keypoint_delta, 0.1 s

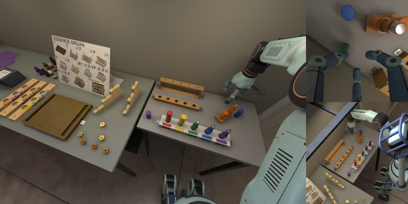R 436 497 411, -1 100 -1, -99 -1 11, 41, tips 0 -28 146, 24 14 147, -25 14 147. Base. Camera 594, 0 81 59, 100 0 0

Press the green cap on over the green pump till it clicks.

R526513513507500502498500503i500500500m500500500 B500500500
